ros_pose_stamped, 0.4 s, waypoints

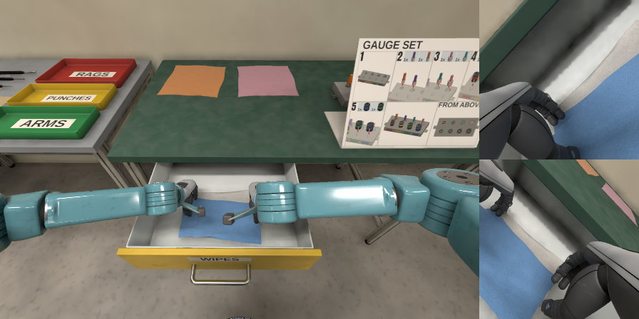R 429 -44 790, -10 0 -99, 99 3 -10, 28, tips 15 25 124, 21 68 125, 4 68 125. L 494 156 714, -5 0 -100, -100 4 5, 45, tips 15 -17 124, 21 -77 125, 4 -77 125. Base. Head 0 49. Camera 165 0 1311, 66 0 -75, 0 -100 0
right_pose: {position: {x: 0.4289, y: -0.0444, z: 0.7897}, orientation: {x: -0.695, y: -0.717, z: 0.036, w: 0.038}}
right_gripper: {position: 0.0278}
right_thumb: {thumb_x: 0.0151, thumb_y: 0.0254, thumb_z: 0.1241}
right_index: {index_x: 0.0209, index_y: 0.0683, index_z: 0.1255}
right_middle: {middle_x: 0.0041, middle_y: 0.0683, middle_z: 0.1251}
left_pose: {position: {x: 0.4939, y: 0.1565, z: 0.7137}, orientation: {x: 0.694, y: -0.720, z: -0.018, w: 0.016}}
left_gripper: {position: 0.0454}
left_thumb: {thumb_x: 0.0148, thumb_y: -0.0165, thumb_z: 0.1241}
left_index: {index_x: 0.0211, index_y: -0.0770, index_z: 0.1254}
left_middle: {middle_x: 0.0041, middle_y: -0.0768, middle_z: 0.1250}
base: {forward: 0.0000, left: 0.0000, turn_left: 0.000}
head: {pan: 0.001, tilt: 0.851}

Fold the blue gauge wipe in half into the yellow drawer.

right_gripper: {position: 0.0279}
right_thumb: {thumb_x: 0.0153, thumb_y: 0.0255, thumb_z: 0.1240}
right_index: {index_x: 0.0211, index_y: 0.0681, index_z: 0.1254}
right_middle: {middle_x: 0.0041, middle_y: 0.0684, middle_z: 0.1251}
left_pose: {position: {x: 0.4984, y: 0.1564, z: 0.7124}, orientation: {x: 0.694, y: -0.720, z: -0.021, w: 0.019}}
left_gripper: {position: 0.0071}
left_thumb: {thumb_x: 0.0173, thumb_y: -0.0446, thumb_z: 0.1180}
left_index: {index_x: 0.0201, index_y: -0.0583, index_z: 0.1218}
left_middle: {middle_x: 0.0041, middle_y: -0.0671, middle_z: 0.1227}
base: {forward: 0.0001, left: -0.0001, turn_left: 0.000}
